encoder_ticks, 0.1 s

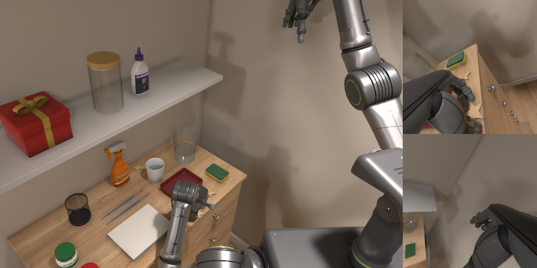R joints 124 12 30 14 -114 22, 710 -12 1571, 0 0 -100, 100 0 0, 114, tips 18 -13 147, 25 124 148, 5 125 149, -15 125 145, -33 123 122. L joints 17 17 122 29 -99 -5, 569 253 868, 0 0 -100, -91 42 0, 46, tips 18 -24 148, 28 -88 149, 8 -88 149, -12 -48 79, -25 -46 71. Torso joints 737. Camera -246 383 1885, 79 -11 -60, -8 -99 8
3462,2184,2394,2213,746,2298,114,18,-13,147,25,124,148,5,125,149,-15,125,145,-33,123,122,2238,2238,3436,2373,922,1995,46,18,-24,148,28,-88,149,8,-88,149,-12,-48,79,-25,-46,71,737

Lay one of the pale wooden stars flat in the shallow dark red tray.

3462,2184,2394,2213,747,2298,114,18,-13,147,25,124,148,5,125,149,-15,125,145,-33,123,122,2238,2237,3438,2373,923,1995,46,18,-23,148,28,-87,149,8,-87,149,-12,-48,79,-25,-46,71,737
